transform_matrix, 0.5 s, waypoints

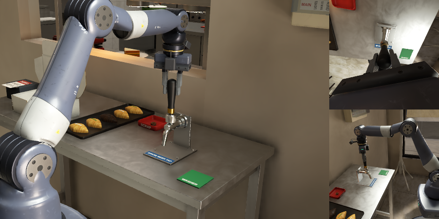R 594 -102 224, 0 1 -100, 23 -97 -1, 32. Base. Camera -499 -627 576, 84 42 -33, 46 -89 3
matrix: 0.974 0.226 0.004 0.594 0.226 -0.974 0.008 -0.102 0.006 -0.007 -1.000 0.224; gripper: 0.032
base: 0.000 0.000 0.000

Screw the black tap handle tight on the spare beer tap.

matrix: 0.980 0.200 0.003 0.594 0.200 -0.980 0.007 -0.102 0.005 -0.007 -1.000 0.224; gripper: 0.046
